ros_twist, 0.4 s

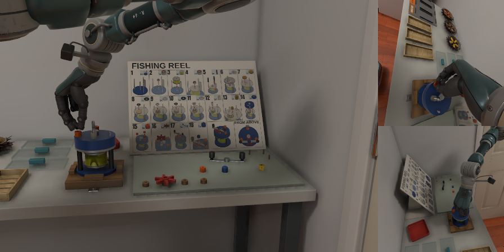R 486 -175 144, -3 -9 -100, 52 85 -10, 5, tips 14 36 124, 21 57 126, 4 57 126, -10 40 67, -21 39 60. Base. Camera -369 -321 361, 96 -14 -26, -14 -99 1

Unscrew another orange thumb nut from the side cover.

twist: {linear: {x: -0.001, y: -0.001, z: -0.025}, angular: {x: 0.02, y: 0.05, z: 0.50}}
gripper: {position: 0.005}
thumb: {thumb_x: 0.000, thumb_y: 0.000, thumb_z: 0.000}
index: {index_x: 0.000, index_y: 0.000, index_z: 0.000}
middle: {middle_x: 0.000, middle_y: 0.000, middle_z: 0.000}
ring: {ring_x: 0.000, ring_y: 0.000, ring_z: 0.000}
little: {little_x: 0.000, little_y: 0.000, little_z: 0.000}
cmd_vel: {linear: {x: 0.000, y: 0.000}, angular: {z: 0.000}}
